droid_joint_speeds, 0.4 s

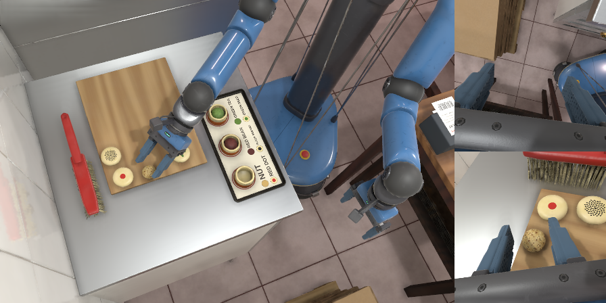R joints -8 17 78 -15 -45 -160, 714 -171 960, 78 -8 -62, -11 -99 0, 49. L joints 16 12 105 0 -109 135, 503 333 981, 12 3 -99, -49 -87 -9, 94. Torso joints 776. Base. Camera 955 122 1986, -36 -14 -92, -58 81 10

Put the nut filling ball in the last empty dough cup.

[0.00, 0.04, -0.23, -0.05, 0.19, 0.08, 0.48, 0.00, 0.00, 0.00, 0.00, 0.00, 0.00, 0.00, 0.000, 0.000, 0.000, 0.000]
